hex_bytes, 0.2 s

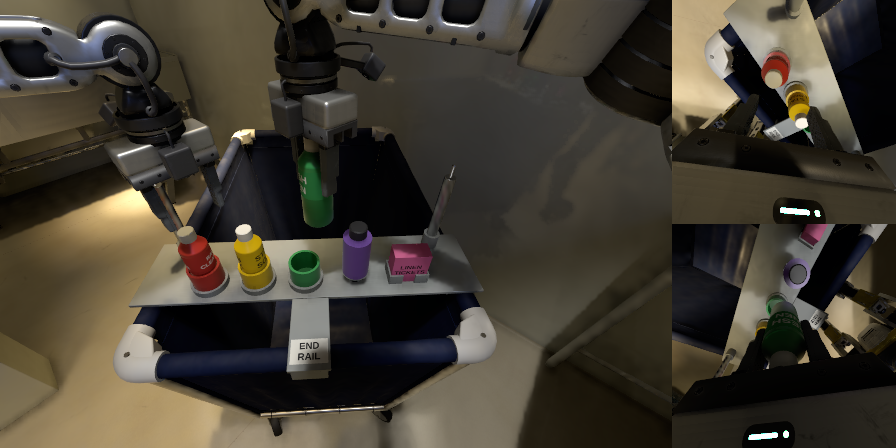R -29 208 328, 1 100 -1, 67 -1 -74, 46. L -219 260 321, 1 100 0, 67 -1 74, 68. Base. Head 0 42. Camera 486, 0 67 74, 100 0 0

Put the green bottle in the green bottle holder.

73271A9558178017159CD9AC6547DF800800800621800800800800800
